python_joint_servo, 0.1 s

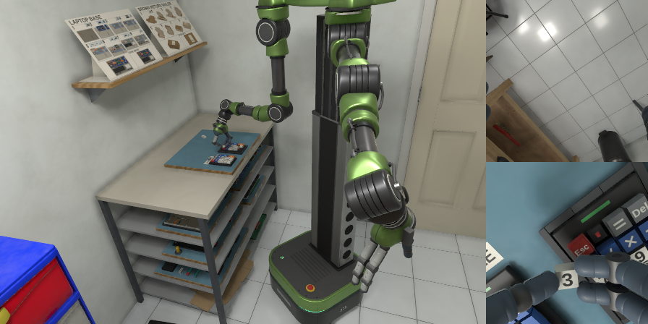R joints 66 -9 100 39 -81 102, 281 -506 60, 0 0 -100, -99 -15 0, 12, tips 0 -15 129, 12 14 130, -12 14 130. L joints 50 78 3 -31 -107 -52, 468 760 335, 0 -1 -100, -100 0 0, 126, tips 0 75 145, 12 -74 147, -12 -74 147. Torso joints 810. Base. Camera 931 1069 906, -38 -78 -49, -87 48 -10
right.servo_j([1.160, -0.152, 1.738, 0.679, -1.414, 1.782])
right.gripper.move(0.012)
right.move_thumb(0.000, -0.015, 0.129)
right.move_index(0.012, 0.014, 0.130)
right.move_middle(-0.012, 0.014, 0.130)
left.servo_j([0.868, 1.356, 0.061, -0.538, -1.873, -0.910])
left.gripper.move(0.126)
left.move_thumb(0.000, 0.075, 0.145)
left.move_index(0.012, -0.074, 0.147)
left.move_middle(-0.012, -0.074, 0.147)
torso.move(0.810)
base.move(0.000, 0.000, 0.000)

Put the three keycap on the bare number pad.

right.servo_j([1.345, -0.162, 1.744, 0.668, -1.797, 1.311])
right.gripper.move(0.000)
right.move_thumb(0.000, -0.013, 0.128)
right.move_index(0.012, 0.012, 0.130)
right.move_middle(-0.012, 0.013, 0.130)
left.servo_j([0.867, 1.355, 0.063, -0.538, -1.874, -0.910])
